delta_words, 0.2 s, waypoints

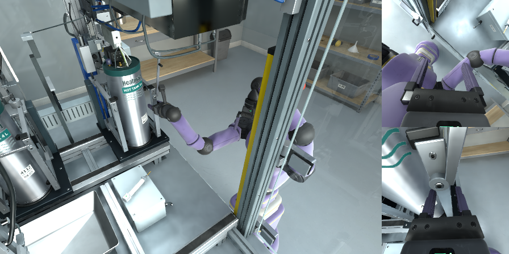R -176 623 905, -56 26 78, 81 0 58, 38. L 211 598 690, -22 92 -33, -93 -10 35, 68. Camera 1798, 0 65 76, 100 1 0

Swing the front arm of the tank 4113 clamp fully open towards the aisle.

R right 21 down 2 away 17 close 5 L left 2 near 2 tipaway 0
